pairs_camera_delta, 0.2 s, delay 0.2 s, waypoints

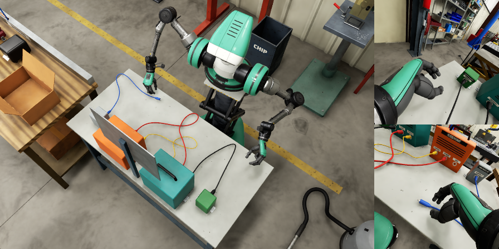R -234 -243 2282, 25 62 74, -45 75 -48, 24, tips 15 27 124, 24 66 125, 6 66 126, -10 40 66, -22 39 59. L 366 206 1876, -73 61 32, -45 -78 45, 28, tips 15 -26 124, 24 -69 125, 6 -68 125, -10 -40 66, -22 -39 59. Base. Camera 1936, -1 -49 -87

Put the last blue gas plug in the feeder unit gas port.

R: position x=+19 y=+43 z=+27 rotation rx=-1.3 ry=+0.9 rz=-2.7 grip=+1 thumb thumb_x=+0 thumb_y=-1 thumb_z=+0 index index_x=+0 index_y=+0 index_z=+0 middle middle_x=+1 middle_y=+1 middle_z=+0 ring ring_x=+0 ring_y=+0 ring_z=+0 little little_x=+1 little_y=+0 little_z=-1 | L: position x=-1 y=+0 z=-1 grip=+1 thumb thumb_x=+0 thumb_y=+0 thumb_z=+0 index index_x=-1 index_y=+0 index_z=+0 middle middle_x=+0 middle_y=+0 middle_z=+0 ring ring_x=+0 ring_y=+0 ring_z=+0 little little_x=+0 little_y=+0 little_z=+0 | base forward=+0 left=+1 turn_left=+0.0
